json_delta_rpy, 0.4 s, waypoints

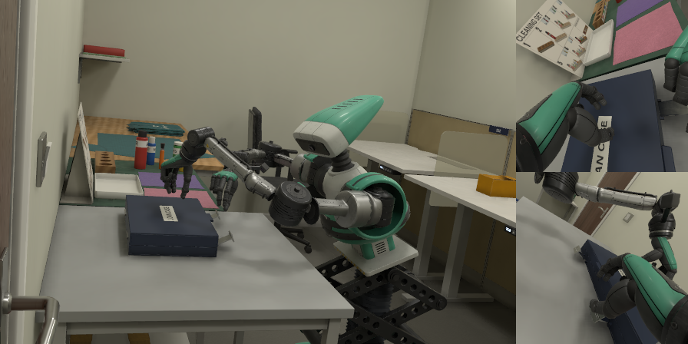R 516 -43 77, 21 42 -88, 42 78 47, 45, tips 15 17 124, 24 76 125, 6 77 125, -10 40 66, -21 39 60. L 671 -28 115, 1 -3 -100, -48 88 -3, 44, tips 15 -17 124, 23 -76 125, 6 -76 125, -10 -40 66, -21 -39 60. Base. Camera 917 1696 541, -27 -94 -19, -96 25 12

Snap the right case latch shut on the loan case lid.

{"right": {"position": {"x": 0.0, "y": -0.1, "z": -0.1}, "thumb": {"thumb_x": 0.0, "thumb_y": 0.1, "thumb_z": 0.0}, "index": {"index_x": -0.1, "index_y": -0.5, "index_z": -0.2}, "ring": {"ring_x": -0.1, "ring_y": 0.1, "ring_z": -0.1}, "little": {"little_x": 0.4, "little_y": -0.1, "little_z": 0.1}}, "left": {"position": {"x": 0.8, "y": 2.1, "z": -1.2}, "thumb": {"thumb_x": 0.1, "thumb_y": -0.1, "thumb_z": 0.0}, "index": {"index_x": 0.0, "index_y": -0.1, "index_z": 0.0}, "ring": {"ring_x": 0.0, "ring_y": -0.1, "ring_z": 0.0}, "little": {"little_x": 0.3, "little_y": 0.0, "little_z": 0.6}}, "base": {"forward": 0.2, "left": 0.1, "turn_left": 0.0}}
